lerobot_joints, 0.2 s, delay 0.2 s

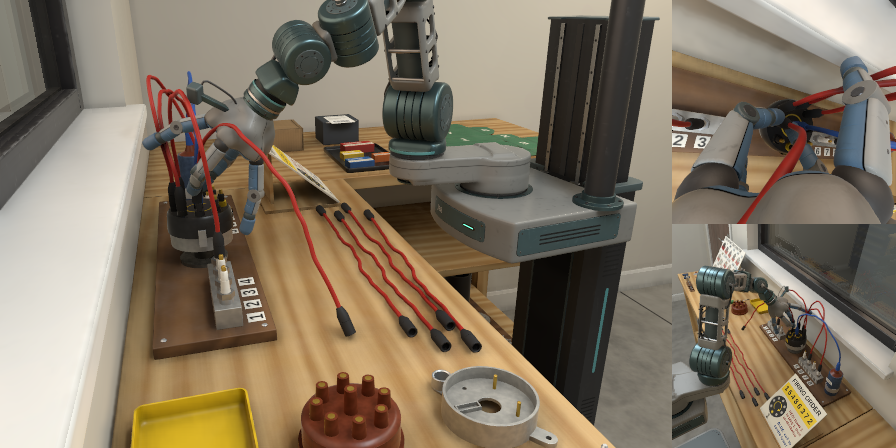R joints 12 -54 14 108 46 31 132, 664 77 1022, 58 -30 -76, -52 -85 -7, 9, tips 0 -12 156, 99 0 155, 0 16 157, -99 0 155. Torso joints 574. Base. Camera 755 963 1283, -32 -88 -36, -94 34 -2
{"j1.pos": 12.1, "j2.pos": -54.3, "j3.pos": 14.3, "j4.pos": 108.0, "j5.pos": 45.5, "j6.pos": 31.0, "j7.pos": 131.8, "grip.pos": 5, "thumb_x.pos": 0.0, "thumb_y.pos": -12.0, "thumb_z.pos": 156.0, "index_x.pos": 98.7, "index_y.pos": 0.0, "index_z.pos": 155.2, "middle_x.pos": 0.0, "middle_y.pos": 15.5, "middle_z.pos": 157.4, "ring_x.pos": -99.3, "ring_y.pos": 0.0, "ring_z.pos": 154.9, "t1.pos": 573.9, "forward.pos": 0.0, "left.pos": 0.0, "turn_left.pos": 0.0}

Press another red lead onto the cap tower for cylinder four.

{"j1.pos": 12.3, "j2.pos": -54.3, "j3.pos": 14.3, "j4.pos": 108.2, "j5.pos": 45.3, "j6.pos": 30.8, "j7.pos": 131.8, "grip.pos": 0, "thumb_x.pos": 0.0, "thumb_y.pos": 6.9, "thumb_z.pos": 143.9, "index_x.pos": 98.4, "index_y.pos": 0.0, "index_z.pos": 155.6, "middle_x.pos": 0.0, "middle_y.pos": -15.6, "middle_z.pos": 136.3, "ring_x.pos": -98.2, "ring_y.pos": 0.0, "ring_z.pos": 155.3, "t1.pos": 573.9, "forward.pos": 0.1, "left.pos": 0.0, "turn_left.pos": 0.0}
